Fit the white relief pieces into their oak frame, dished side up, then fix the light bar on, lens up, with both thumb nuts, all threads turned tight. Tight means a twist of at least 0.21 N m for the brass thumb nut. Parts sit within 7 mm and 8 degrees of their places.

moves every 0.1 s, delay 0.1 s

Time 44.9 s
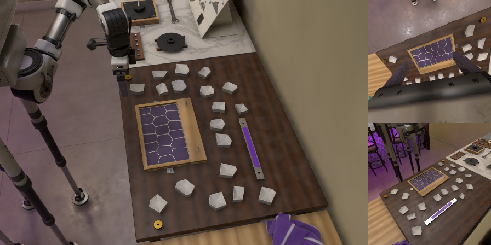C552 R453715462500600501492499600110e408680537

hold
B502498500
B506492500
B511483500
B517475501
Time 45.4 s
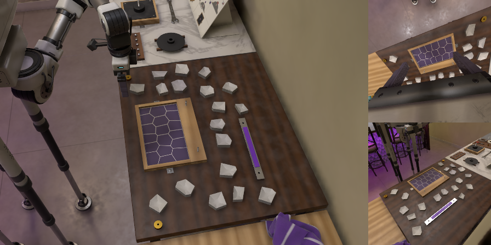C552 R455714459501600500492500600110e410680534

B522468501
B526464501
B528461501
B528460501
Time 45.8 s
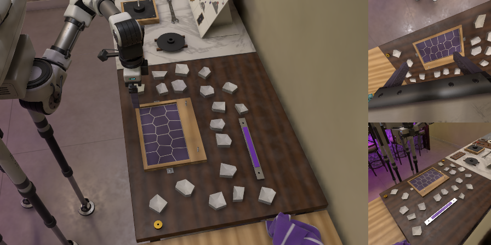C552 R466714446501600501492499600110e421680521

B527461501
B524465500
B521470500
B516477500
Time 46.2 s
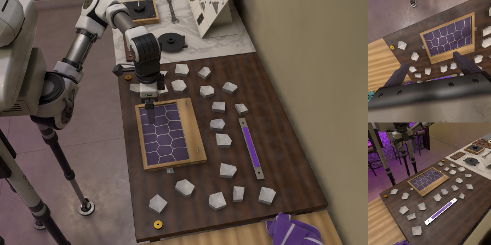C552 R478715432500600501492499600110e432680507

B511485501
B505493501
hold
hold
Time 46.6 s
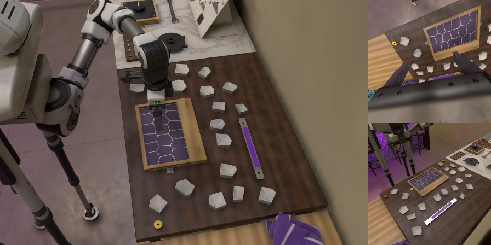C552 R481715428500600501492499600110e436680503

hold
hold
hold
hold
R503509499500498500460
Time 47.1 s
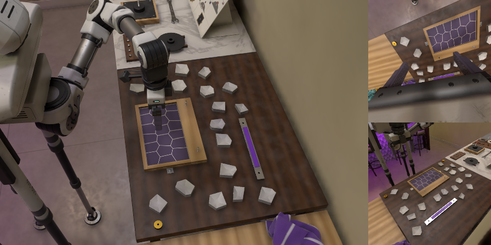C552 R480714429501600501492499600110e435680503

R508520496500495500460
R519533491500489500460e521515497
R532543485500482500460e532517492
R545552479500474500460e544523485
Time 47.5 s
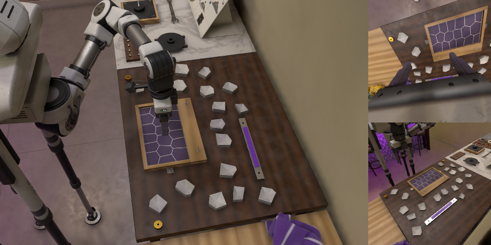C552 R488727425500600501477499597079e443684501

R554557475500469500471e549526479
R558560473500466500500e549524473
R559559473500465499500e545520468
R559556473500465499500e542519465
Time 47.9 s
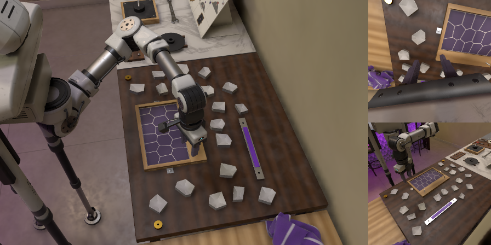C552 R511751415499600501436499577050e463694490

R559552472500465499500
R560546473500465499500
R558540474500466498500
R551532477500471498500
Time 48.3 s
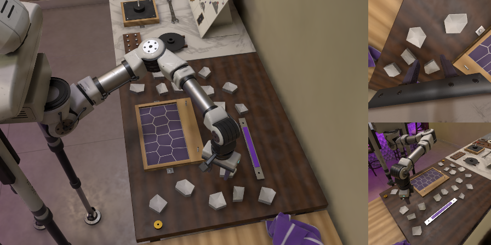C552 R535770404499600501407499537050e479703473

R542525481500476498500
R528517488500484499500
R515511494500491499500
R506506498
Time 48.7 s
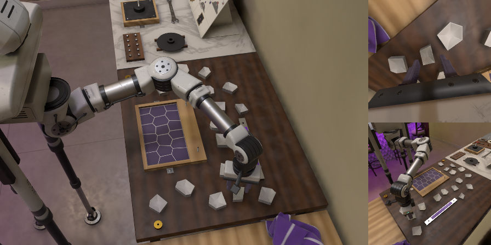C552 R547778399500600501401499514050e485708462

hold
hold
R500500500
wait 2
R501504501500499500500
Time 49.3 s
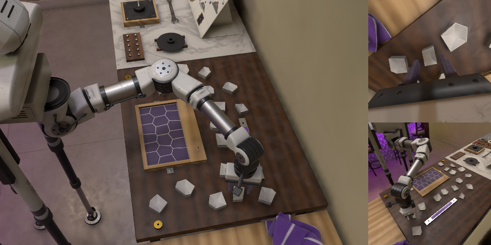C552 R547779398500600501401500513050e485709462

R502508502
R501512502
R500513501
R500512500
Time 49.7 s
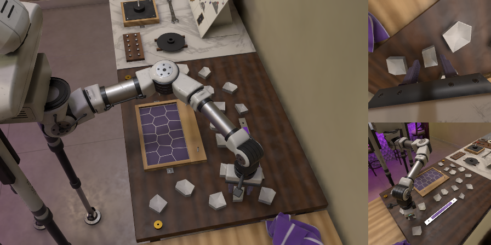C552 R548783399500600501401500512050e485711462

R500509500
R500505500
R500502500
hold
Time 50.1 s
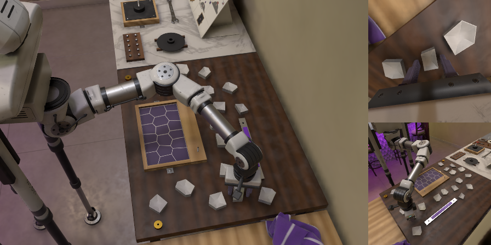C552 R548786399500600501401500512050e485712462

hold
R500500500500500500460
R500500500500500500460
R500500500500500500460
hold
R500500500500500500460
R500500500500500500465
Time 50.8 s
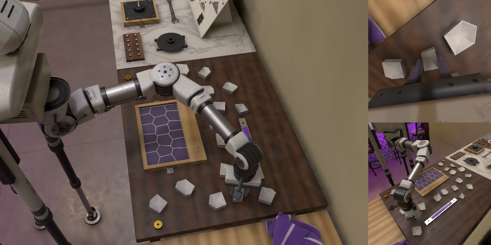C552 R548786399500600501401500512034e485712462

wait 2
R500496500
R500489500
R499480502
R496472506500502500500
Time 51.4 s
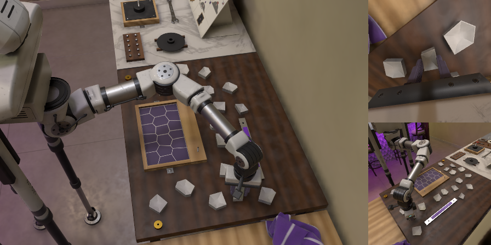C552 R548783399500600501401500512034e485710462

R490470516500506500500
R483473528500511500500
R476482540500514501500
R471491549500517501500
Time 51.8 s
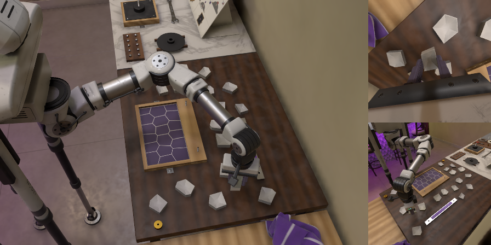C552 R543772407501600501403501523034e479704474

R467498553500519501500
R466500555500521500500
R466500555500521500500
R466500555500520501500
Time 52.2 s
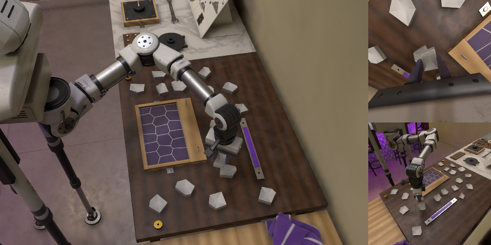C552 R529770429501600501413501549034e463702494

R466500554500520501500
R466500555500520501500
R467500555500520500500
R467500555500520500500
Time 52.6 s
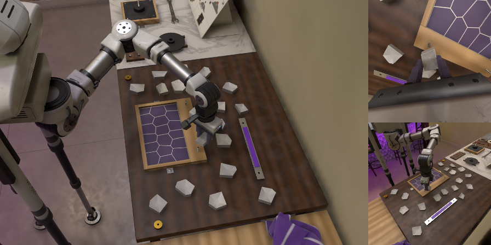C552 R515770451501600500430500571034e442703509

R467500554500520500500
R467500554501520501500
R467502554501520501500
R467504554500520500500
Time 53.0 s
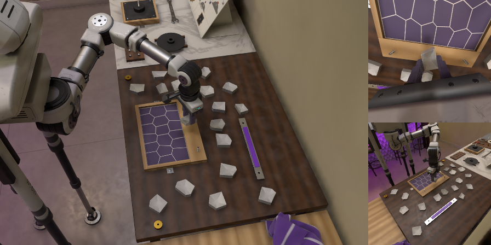C552 R501770474500600501453500588034e420705518

R469508550500519500500
R474511543501516500500
R481513531501512500500
R489511518500507500500
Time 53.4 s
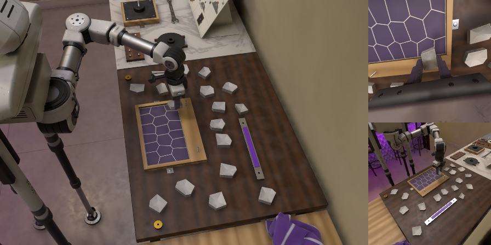C552 R489774493500600501476499597034e402708520

R496508508
R499505502
hold
hold
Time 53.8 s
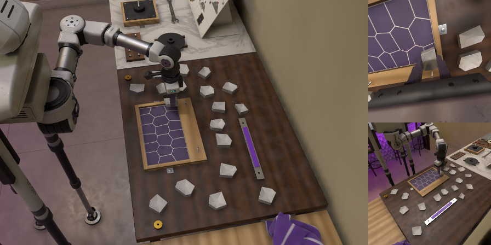C552 R487777496500600501480500598034e401710521

hold
R499501501
R498503502500501500500
R499507502
R500510500
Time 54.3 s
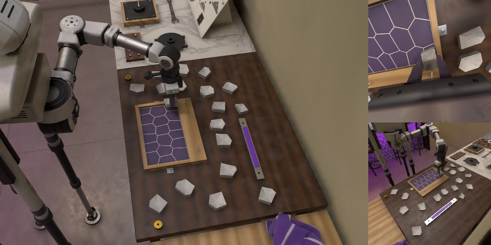C552 R487778497500600501481500598034e400711521

R500512500
R500512500
R500509500
R501505501
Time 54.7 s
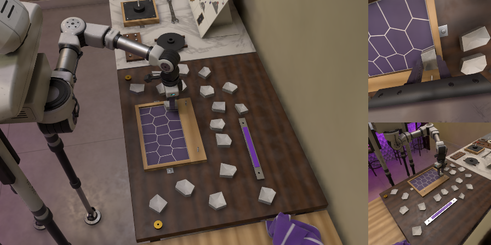C552 R487783497500600500481500598034e401713521

hold
hold
hold
R500500500500500500537
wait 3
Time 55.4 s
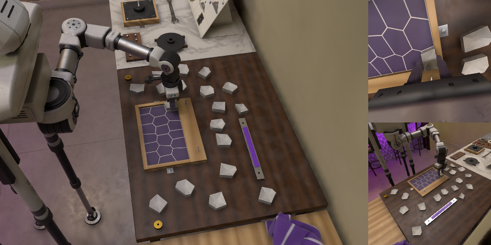C552 R487783497500600501481499598034e401713521

hold
hold
hold
hold
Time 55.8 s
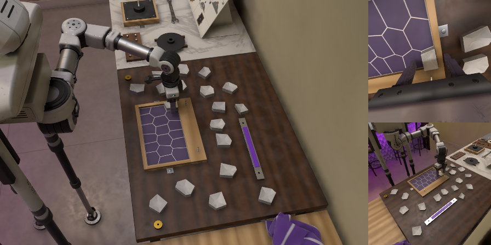C552 R487783497500600501481500598071e401713521

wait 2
R500494500
R501488499
R504481496500496500500
R510479491500491500500
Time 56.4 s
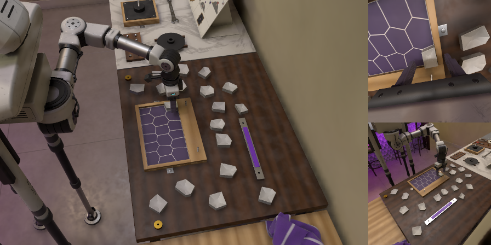C552 R488779497500600501479500598071e401711521

R523483482500482500500
R535489471500472500500
R545496462500464501500
R551499458500459501500
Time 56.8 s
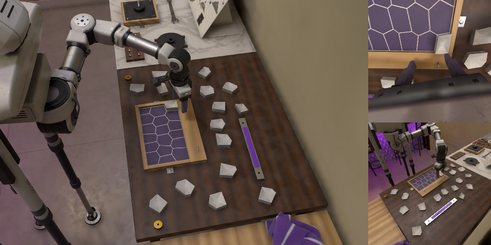C552 R501774486500600501446499584071e417707519

R553500456500457500500
R553500456500456500500
R553502456500456500500
R552504457501458500500
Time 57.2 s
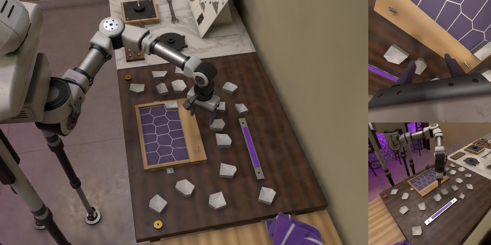C552 R523774468499600501407499537071e444705509

R546507462501463499500
R537509470500470499500
R523509481500480499500
R512508491500489499500
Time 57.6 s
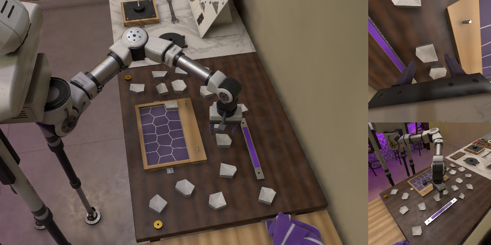C552 R538777455499600501400499494071e461707497

R504505497
R501503500
R500501501500500500500
hold
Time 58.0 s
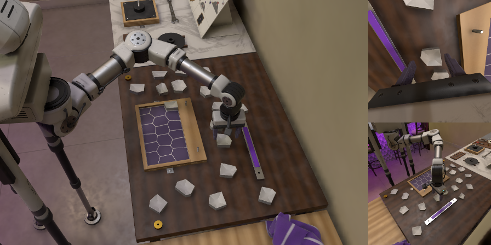C552 R539779454500600501400500491071e461708497

hold
R499504501
R498508501500499500500
R498513501
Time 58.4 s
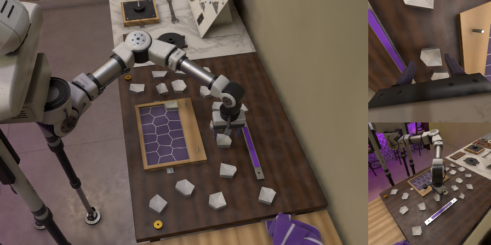C552 R539780454500600501401500490071e461709497

R499514501
R500513500
R500509500
R500505500
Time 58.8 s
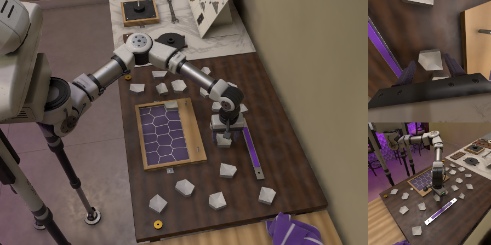C552 R539785454500600501401500490071e462711497

hold
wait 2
R500500500500500500460
R500500500500500500460
R500500500500500500460
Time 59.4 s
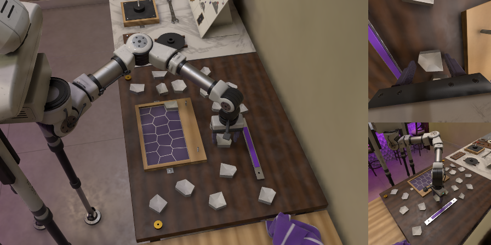C552 R539785455500600501401500490070e462711497

R500500500500500500460
R500500500500500500490
R500500500500500500490
R500496500500500500490
R500489500
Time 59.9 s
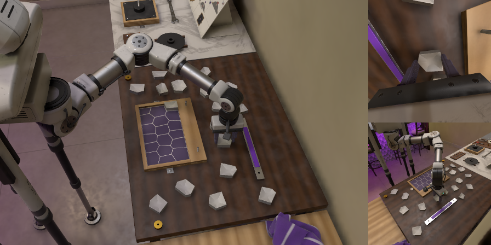C552 R539785455500600501401500490055e462711497

R499480501500498500500
R497473502500495500500
R493471504500487500500
R487474508500477500500
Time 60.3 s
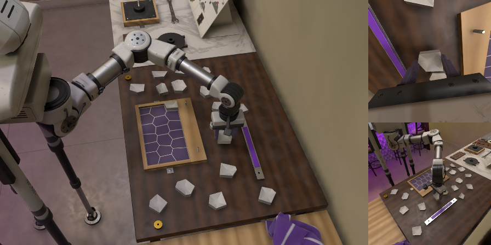C552 R538777455500600501401500484055e459706498

R482482512500466500500
R477492515500459501500
R475498516500455501500
R474500516499453500500
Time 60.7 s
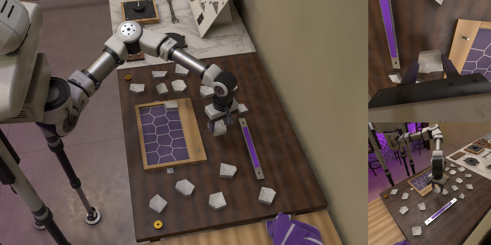C552 R530771460499600501421500439055e451699503

R474500516500453500500
R474500516500453500500
R475500516500453501500
R475500517499453500500e471501514
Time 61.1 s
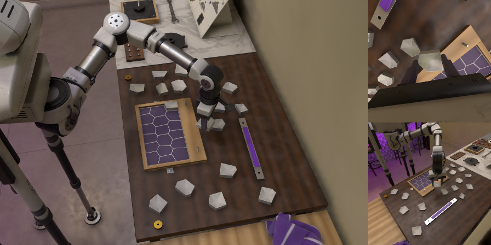C552 R519771467500600500476500403055e440694508

R475500517500453500500e471504514
R474500516500453500500e471499511
R475499516500454501500e472499510
R475499516500454501500e472503510
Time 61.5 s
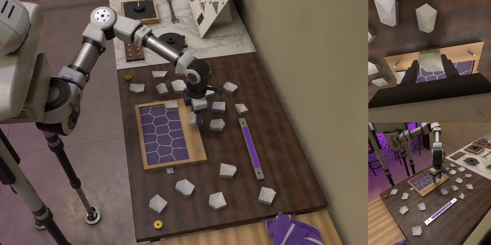C552 R509771474501600500542500409055e428694513

R475500517500453500500e471498507
R474501517500453500500e470498506
R474501516500453501500e471504507
R475503516500454501500e473503505
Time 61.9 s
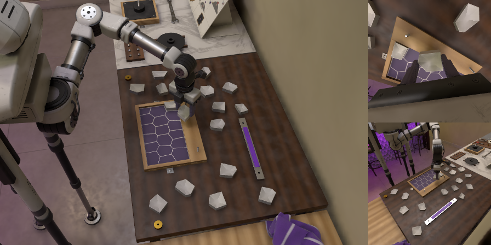C552 R498771480501600500589499454055e415695516

R477507515501457501500e476497502
R480511513501463501500
R486512509500473500500
R491511506500485500500
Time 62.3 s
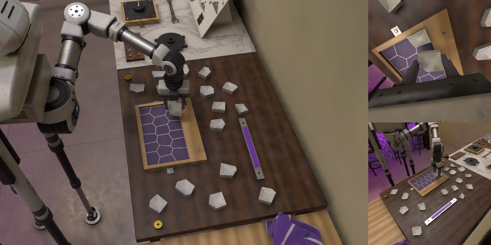C552 R489774486500600501600500510055e407694517

R496508502500493500500
R499504501
R500502500
hold
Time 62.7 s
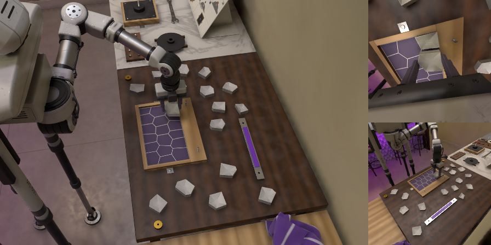C552 R488777487500600501598500520055e406694517

hold
hold
R500501500
R500503500
R500506500
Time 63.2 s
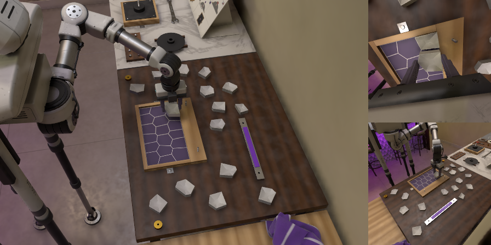C552 R488778487500600501598500519055e406695517

R500509500
R500511500
R500512500
R501509501
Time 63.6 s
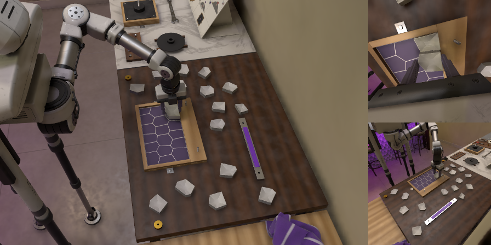C552 R488782487500600501598500519055e407697517

R502505502
hold
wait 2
R500501500500500500515
hold
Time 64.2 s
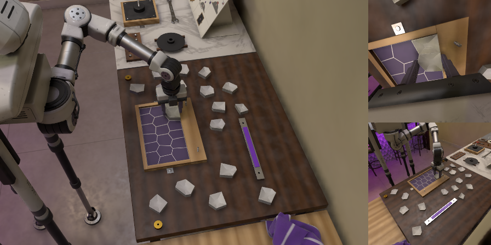C552 R488783488500600501598499519055e408697518

hold
hold
hold
hold
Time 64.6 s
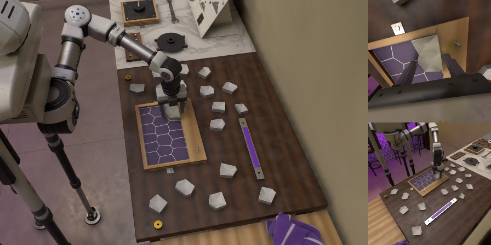C552 R488783488500600501598500519070e408698518

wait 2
R500494500
R500487501
R501480506500499500500
R503478514500497500500
R506483530500495500500
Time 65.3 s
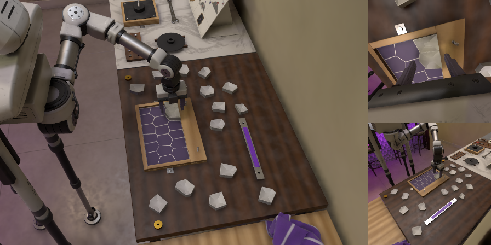C552 R488777489500600501598499520070e406694517

R509490546500493500500
R511497559500491500500
R513502564500490500500
R512507559500490500500
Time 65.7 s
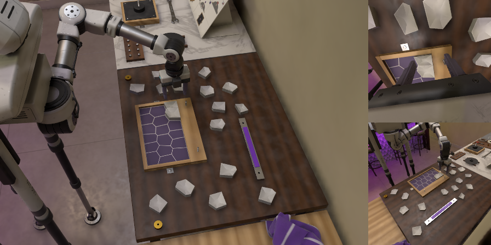C552 R492774509500600501595499531070e405696517

R509510548501492500500
R506510531501495500500
R503508516
R502506505
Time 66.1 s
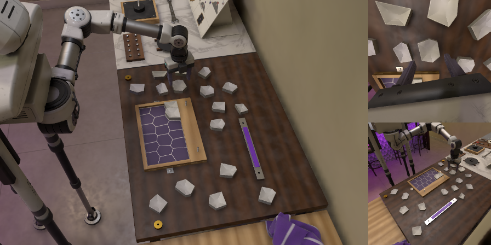C552 R495777526500600501592500540070e408700518

hold
R500501500
hold
hold
R497501501500499500500
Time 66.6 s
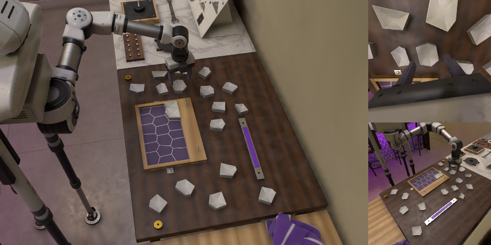C552 R495778527500600501592500540070e408701518

R495503501
R496507501
R498510500
R500513500
